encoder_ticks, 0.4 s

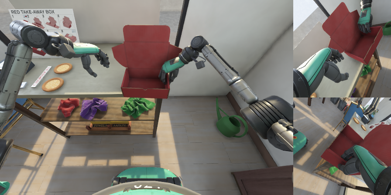R joints 61 27 -42 71 82 -86 -62, 563 -115 876, 0 0 -100, -1 100 0, 6, tips 15 38 124, 21 58 125, 4 59 124, -12 57 121, -28 58 109. L joints 37 43 -12 116 60 -83 0, 517 195 995, 10 -8 -99, -82 56 -13, 50, tips 14 -14 124, 21 -80 125, 4 -79 126, -13 -80 121, -27 -82 109. Torso joints 242. Base. Head 0 45. Camera 134 -4 1287, 62 0 -79, 0 -100 0
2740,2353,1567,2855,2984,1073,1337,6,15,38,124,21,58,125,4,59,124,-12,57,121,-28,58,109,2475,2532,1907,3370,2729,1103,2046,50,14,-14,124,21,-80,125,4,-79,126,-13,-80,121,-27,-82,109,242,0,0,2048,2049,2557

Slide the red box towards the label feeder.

2741,2352,1566,2855,2983,1073,1338,0,16,49,120,21,52,123,4,58,124,-12,55,121,-28,58,109,2473,2533,1909,3369,2730,1105,2044,51,15,-14,124,21,-80,125,4,-80,126,-12,-80,121,-27,-82,109,242,9,63,2031,2049,2557
